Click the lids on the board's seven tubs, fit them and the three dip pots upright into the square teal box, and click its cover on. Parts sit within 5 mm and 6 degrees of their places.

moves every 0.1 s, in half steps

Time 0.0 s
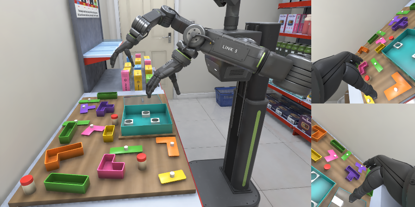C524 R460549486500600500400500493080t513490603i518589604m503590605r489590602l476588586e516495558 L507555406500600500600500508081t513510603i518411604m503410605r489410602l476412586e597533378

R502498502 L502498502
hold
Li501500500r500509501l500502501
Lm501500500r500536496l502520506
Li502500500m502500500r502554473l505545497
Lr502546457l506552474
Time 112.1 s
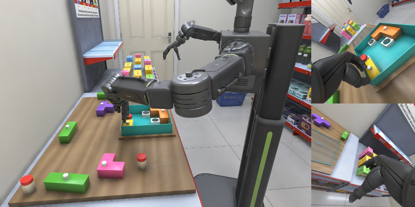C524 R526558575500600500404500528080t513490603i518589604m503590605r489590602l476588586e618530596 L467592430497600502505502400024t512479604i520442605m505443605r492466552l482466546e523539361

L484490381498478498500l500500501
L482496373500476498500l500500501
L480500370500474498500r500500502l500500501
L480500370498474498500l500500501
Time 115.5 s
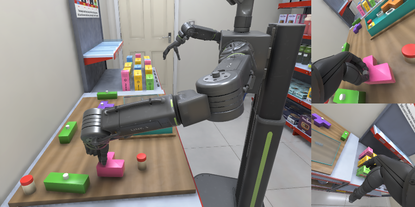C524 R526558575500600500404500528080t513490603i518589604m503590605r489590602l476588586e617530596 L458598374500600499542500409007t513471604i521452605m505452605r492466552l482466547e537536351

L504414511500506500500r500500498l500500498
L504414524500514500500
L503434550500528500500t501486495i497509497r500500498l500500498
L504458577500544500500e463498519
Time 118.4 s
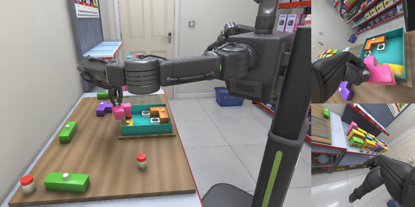C524 R594558568500600500427500569080t513490603i518589604m503590605r489590602l476588586e684530544 L457582449500600500435500424006t512471604i520452606m504452605r492465547l482465543e491532381

Li498510496r499499499 B478525429
B480523435
B483520442
B485517451
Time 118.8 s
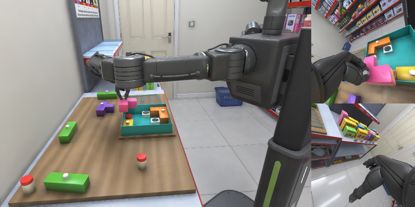C524 R619558555500600500443500582080t513490603i518589604m503590605r489590602l476588586e704530514 L462582466500600500421500438006t512471604i521452606m504452605r491464547l482465543e481532393

B488513461
B491509472
B495505483
hold
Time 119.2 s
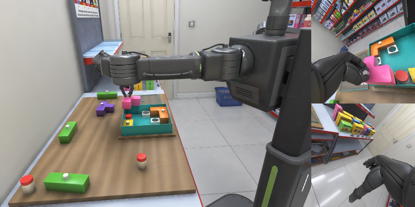C524 R630558548500600500450500587080t513490603i518589604m503590605r489590602l476588586e710530500 L465582474500600500416500446006t512471604i521452606m504452605r491464547l482465543e478532399

hold
hold
hold
hold
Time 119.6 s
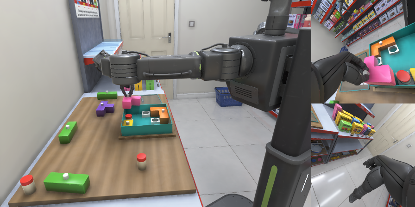C524 R630558548500600500450500587080t513490603i518589604m503590605r489590602l476588586e710530499 L465582475500600499416500446006t512471604i521452606m504452605r491464547l482465543e478532399

hold
hold
hold
hold
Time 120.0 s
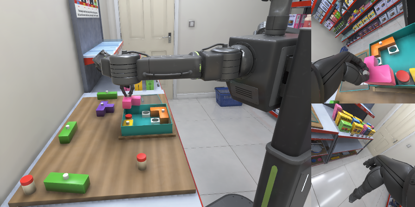C524 R630558548500600500450500587080t513490603i518589604m503590605r489590602l476588586e710530499 L465582474500600500416500446006t512471604i521452606m504452605r491464547l482465543e478532399

hold
hold
L502500502503494493500
L503502504504488487500
L503506504504490487500i497511496
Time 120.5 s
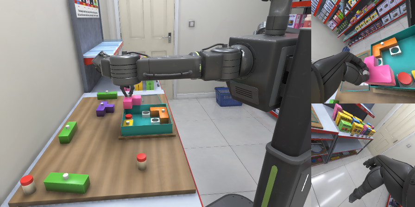C524 R630558548500600500450500587080t513490603i518589604m503590605r489590602l476588586e710530499 L466582475503600501418503443006t512471604i521452606m504452605r491464547l482465543e478532399

L502510502503494493500
L502512500
L502514500
L502512498
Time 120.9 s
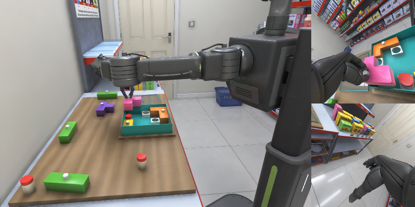C524 R630558548500600500450500587080t513490603i518589604m503590605r489590602l476588586e710530499 L466585475506600502419506441006t512471604i520452606m504453605r491464547l482465543e478534399

L502512500
L502512498
L502512498
L502514498
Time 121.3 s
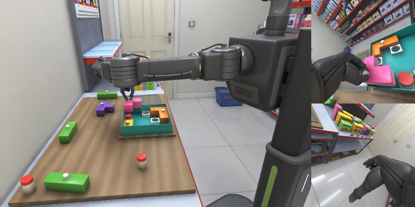C524 R630558548500600500450500587080t513490603i518589604m503590605r489590602l476588586e710530499 L466587475506600502419506441006t512471604i520452606m504453605r491464547l482465543e478534399

L500514500
L500512500
L498512500
L498512500
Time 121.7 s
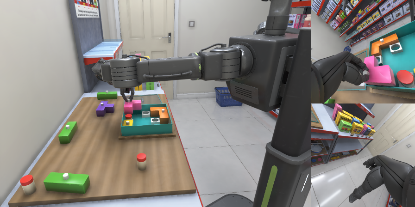C524 R630558548500600500450500587080t513490603i518589604m503590605r489590602l476588586e710530499 L465589475506600502419506441006t512471604i520452606m504453605r491464547l482465543e478535400

L500512500
L500512500
L502512500
L502512500
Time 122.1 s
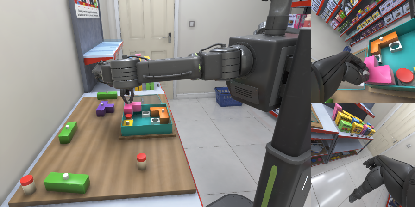C524 R630558548500600500450500587080t513490603i518589604m503590605r489590602l476588586e710530499 L465592476506600502419506441006t512471604i520452606m504453605r491464547l482465543e478536401

L502512500
L500512500
L500512500t503486495m501506497
L500514498
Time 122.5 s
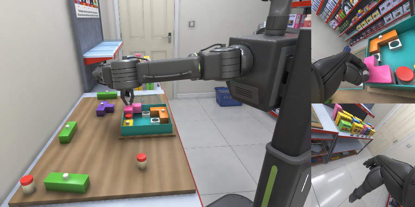C524 R630558548500600500450500587080t513490603i518589604m503590605r489590602l476588586e710530499 L465594476506600502419506441006t512471604i520452606m505452605r491464547l482465543e478537401

L502514498
L502512498
L502512498
L502512498
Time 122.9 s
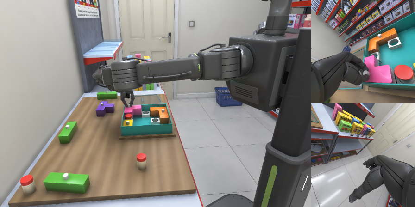C524 R630558548500600500450500587080t513490603i518589604m503590605r489590602l476588586e710530499 L465597476506600502419506441007t512472604i520452606m506452605r491464547l482465543e478538402

L502512498
L502512498
L502512500
L502514500
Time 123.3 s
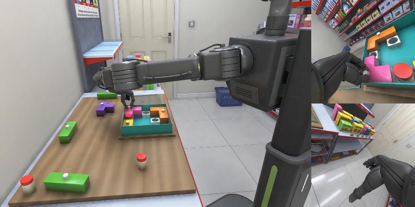C524 R630558548500600500450500587080t513490603i518589604m503590605r489590602l476588586e710530499 L465599476506600502419506441007t512472604i520452606m506452605r491464547l482465543e478539402

L502512500
L502508498
hold
hold
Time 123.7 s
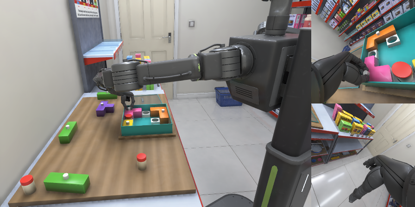C524 R630558548500600500450500587080t513490603i518589604m503590605r489590602l476588586e710530499 L465600476506600502419506441007t512472604i520453606m506452605r491464547l482465543e478539402

hold
Lt502488496i498509496m499504498
Lt501496499i499503499m500502499
Lt500501500i500499500m500499500
Lt500501500
Lt500502500i500498500m500498500
Lt500503500i500498500m500496500
Lt500505500i500495500m500492500r500500501l500500501
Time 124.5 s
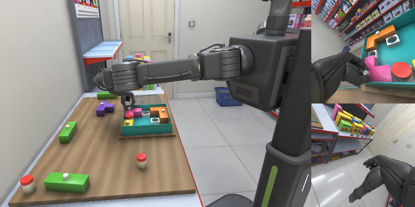C524 R630558548500600500450500587080t513490603i518589604m503590605r489590602l476588586e710530499 L465600476506600502419506441010t513473604i520449606m506452604r491464547l482465543e478539402

Lt500506500i500493499m500491500r500501503
Lt500508500i499495499m500490501l501501504
Lt499508501i500498500m499490502r500502505l500501503
Lt499509501r500501503l501502503
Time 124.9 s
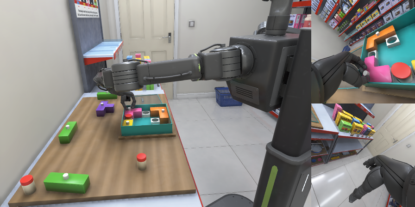C524 R630558548500600500450500587080t513490603i518589604m503590605r489590602l476588586e710530500 L466600475506600502419506441017t514475603i520444605m506448603r491466551l482466546e478539402

L498490502t499505502m499493503r500501505l500501504
L498478502t499503501m499495502
L494468503500494500500l500500501
L489462504500486500500i500499499l501500501
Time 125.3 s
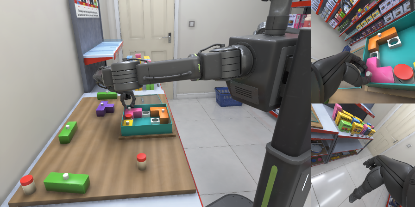C524 R630558548500600500450500587080t513490603i518589604m503590605r489590602l476588586e710530500 L465597476506600502420506440022t513478604i520444606m505443605r491466555l482467549e478538402

L476462511500472500500t499501500i500498500m500499500e499482494
L460466516498456502500t500501500
L446476524498440502500
L435486531498428502500
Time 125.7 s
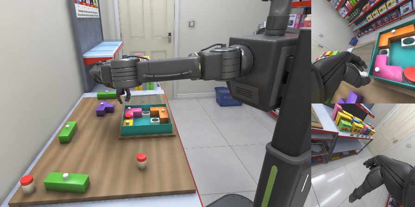C524 R630558548500600500450500587080t513490603i518589604m503590605r489590602l476588586e710530499 L458592479505600502438505421024t513479604i520442606m505442605r491466555l482467550e478536401

L429494534498420502500
L427498534499418504500
L425500534497416505500
L425500534497416505500e498486521
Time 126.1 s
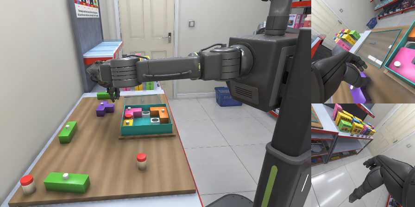C524 R630558548500600500450500587080t513490603i518589604m503590605r489590602l476588586e710530499 L445592485502600502481502402024t513479604i520442606m505442605r491466555l482467550e478535401

L425498536499416504500
L425498534499416504500
L429506534498422502500
L435516531498428502500
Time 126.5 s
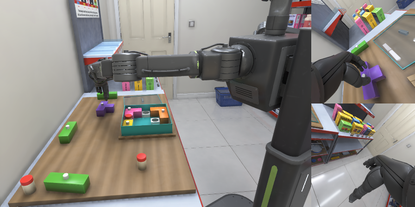C524 R630558548500600500450500587080t513490603i518589604m503590605r489590602l476588586e710530499 L433592491501600501528500404024t513479604i520442606m505442605r491466555l482467550e478533407

L450524524498444502500
L464526517498460502500
L479518510498476502500
hold
